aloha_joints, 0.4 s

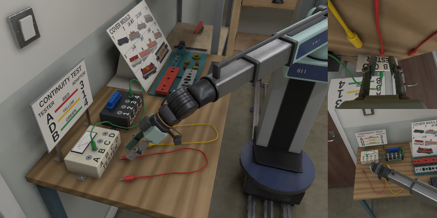R joints 37 85 156 144 -25 -45 36, 732 -596 37, 33 -63 -71, 88 47 0, 34. Torso joints 627. Base. Camera 1261 -314 661, -75 -24 -61, -30 95 -1
[0.643, 1.480, 0.156, 0.144, -0.437, -0.793, 0.634, 0.35, 0.627, 0.000, 0.000, 0.000]

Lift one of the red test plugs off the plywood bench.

[0.646, 1.460, 0.160, 0.148, -0.442, -0.773, 0.641, 0.35, 0.627, 0.000, 0.000, 0.000]
